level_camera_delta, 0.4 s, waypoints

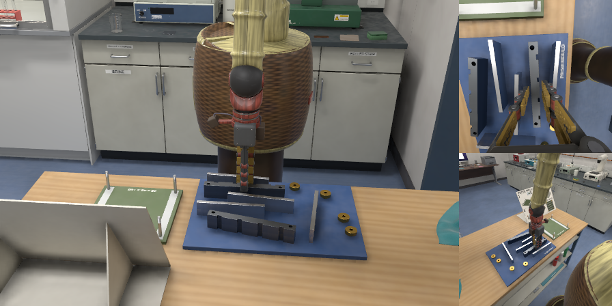R 42 684 1109, 0 100 0, 9 0 100, 30. Base. Camera 749, 0 48 88, 100 0 0

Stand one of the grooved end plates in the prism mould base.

R500518500500500500500 B500500500
